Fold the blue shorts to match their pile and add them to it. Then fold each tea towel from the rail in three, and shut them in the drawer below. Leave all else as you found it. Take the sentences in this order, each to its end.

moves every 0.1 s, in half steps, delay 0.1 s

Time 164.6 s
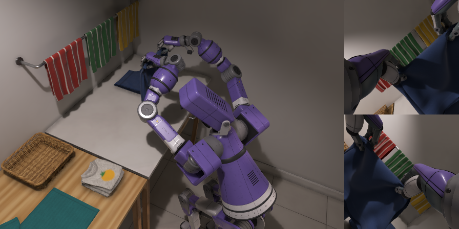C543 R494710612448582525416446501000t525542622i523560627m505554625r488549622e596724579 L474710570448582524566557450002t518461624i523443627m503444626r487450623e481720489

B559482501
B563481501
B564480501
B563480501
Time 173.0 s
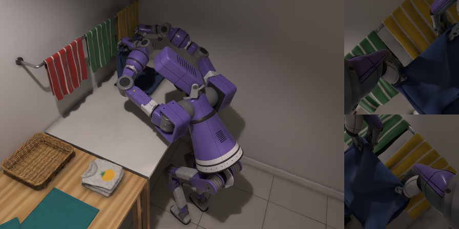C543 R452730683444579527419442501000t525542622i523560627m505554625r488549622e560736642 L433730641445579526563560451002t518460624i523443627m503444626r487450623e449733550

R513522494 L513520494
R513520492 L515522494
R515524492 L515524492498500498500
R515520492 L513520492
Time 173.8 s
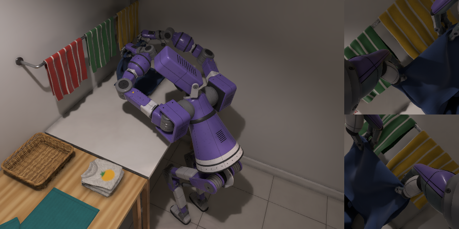C543 R458739680446580526417444501000t525542622i523560627m505554625r488549622e570740645 L439739638446580526564559451002t518461624i523443627m503444626r487450623e447738549

R515516492 L515518492
R515518492 L515518492
R515516492 L515516492
R513512494 L513514494
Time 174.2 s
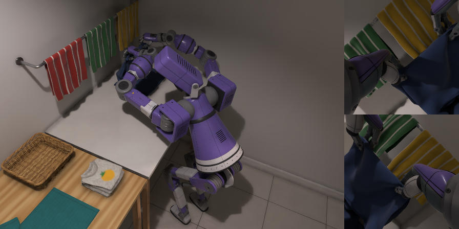C543 R461743678446580525417444501000t525542622i523560627m505554625r488549622e574742645 L442743637446581525565558451002t518461624i523443627m503444626r487450623e447739550

R511510496498500498500 L511510496
R509508497 L507508497
R507506497 L507506497
hold
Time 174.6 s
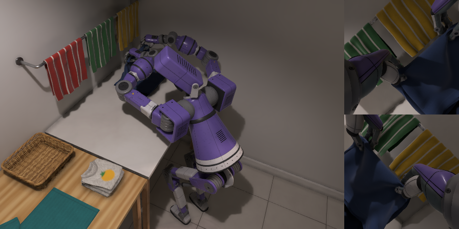C543 R464745677447581525417445501000t525542622i523560627m505554625r488549622e576743645 L444745636446581525565558451002t518461624i523443627m503444626r487450623e447741550

hold
hold
hold
hold
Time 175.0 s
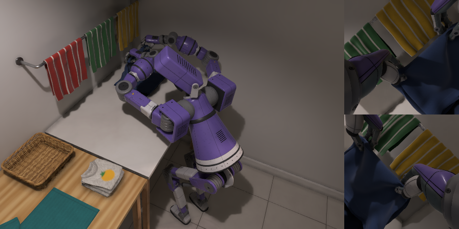C543 R464745677447581525417445501000t525542622i523560627m505554625r488549622e577743645 L445745636446581525565558451002t518461624i523443627m503444626r487450623e447741550

hold
hold
L500500500
hold
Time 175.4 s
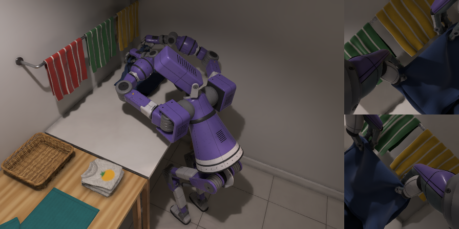C543 R464745677447581525417445501000t525542622i523560627m505554625r488549622e577743645 L445745636446581525565558451002t518461624i523443627m503444626r487450623e447741550

hold
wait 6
R498496502 L498496500
R496494501 L496492501e498492498
R496488501500502502500e496494499 L493488503e498490498
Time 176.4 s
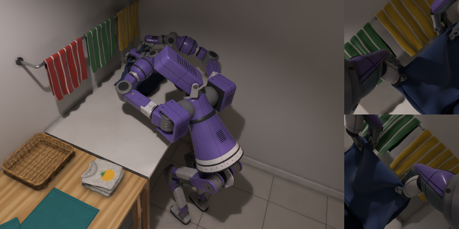C543 R464745677447581525417445501000t525542622i523560627m505554625r488549622e577743645 L445745636446581525565558451002t518461624i523443627m503444626r487450623e447741550

R495486503e496490499 L493486503e500492498
R491478505501502504500e490488498 L491480503502502502500e500488498
R489482504 L489480504e499490496
R487478506500502502500 L487478506502500502500e502488500
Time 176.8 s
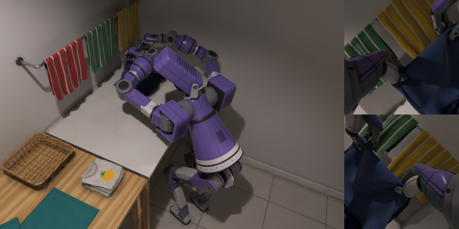C543 R463742678446580525417444502000t525542622i523560627m505554625r488549622e575742645 L443742637446580525564559451002t518461624i523443627m503444626r487450623e447739550

R487476506499502504500 L489476506
R487474506499502504500 L487476506502500502500
R487474506499502504500 L487474506
R487476506 L485476506502500502500
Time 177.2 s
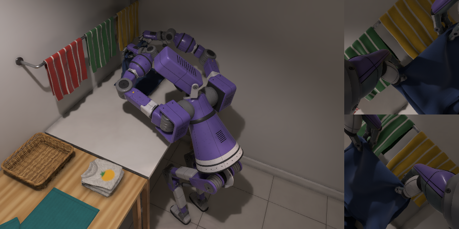C543 R460738679445579526419442503000t525542622i523560627m505554625r488549622e571740645 L440737638445579526563560451002t518460624i523443627m503444626r487450623e447736550

R487476506499502504500 L487476506502500502500
R485474506 L487476506502500502500
R487476506502502502500 L487476506502500502500
R487476506502502502500 L487476506502500502500
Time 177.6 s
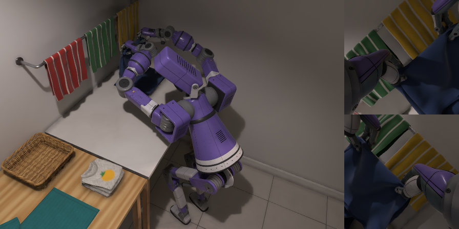C543 R457732681443578526420440505000t525542622i523560627m505554625r488549622e567738644 L437732639444579526563561452002t518460624i523443627m503444626r487450623e448734550

R487476506499502504500 L487476506501502504500
R487476506499502504500 L487476506
R487476506501502504500 L485476506502500502500
R487474506501502504500 L487474506504500503500
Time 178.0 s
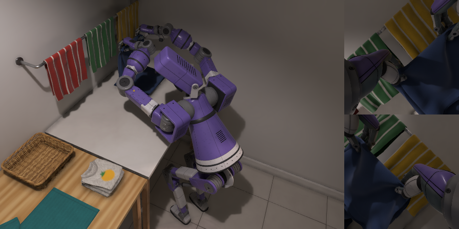C543 R453727682442577527421439506000t525542622i523560627m505554625r488549622e562735642 L434727641443577527561563452002t518460624i523443627m503444626r487450623e449732550

R487474508499504506500 L487474506503500505500e504480499
R487472506499504506500 L487472506503500507500e504482499
R489470506501504506500 L485470506
R489470504501502506500 L485472506501500504500
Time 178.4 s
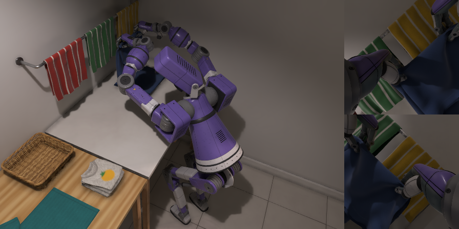C543 R450721683440575528424436508000t525542622i523560627m505554625r488549622e558733641 L431721643440575529559565453002t518460624i523443627m503444626r487450623e450728550

R489472504501502506500 L485472506503500507500
R489474504501502506500 L485474506
R489476506501504506500 L485476508503500505500
R489480504501504506500 L485480508503500507500
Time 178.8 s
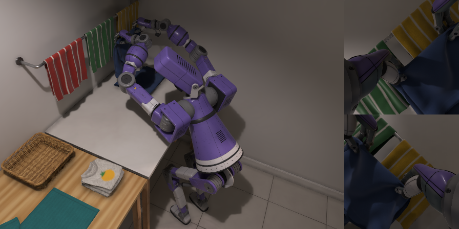C543 R448716684437572529426433508000t525543622i523560627m505554625r488549622e555731639 L428716644438573530557568454002t518460623i523443627m503444626r487450623e451727551

R487486504501502506500 L485486508
R489492506499502506500 L483492507501500504500
R487498506499502506500 L481498507503500505500
R489500506499504506500 L481506507503500505500
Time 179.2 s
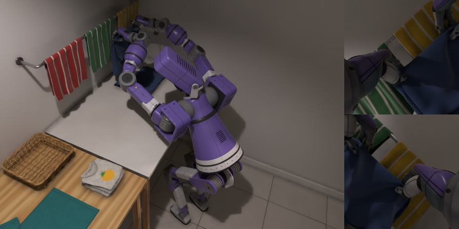C543 R446713686435570530429430510000t525543622i523560627m505554625r488549622e551730638 L424713646436570530555570455002t518460623i523443627m503444626r487450623e452726552

R491502505499504506500 L483510507501500504500
R491504503 L485512508501500504500
R493506503499502504500 L487512506
R493506503 L489512504502500502500
